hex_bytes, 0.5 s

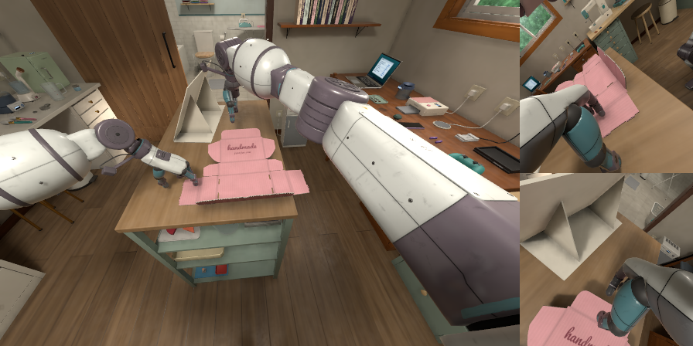R -123 394 727, 5 91 -42, -9 42 90, 20, tips 22 30 151, 24 85 147, 9 55 79. L -299 497 426, -7 99 12, -99 -6 -12, 58, tips 21 -4 153, 21 -111 155, 9 -55 93. Base. Head -6 46. Camera 523, 0 72 70, 100 0 0

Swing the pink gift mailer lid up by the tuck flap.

800800800800800800D7D80080080080080080080080080080F7F88827FD7F6809817800800800800800800800800800800800800800800
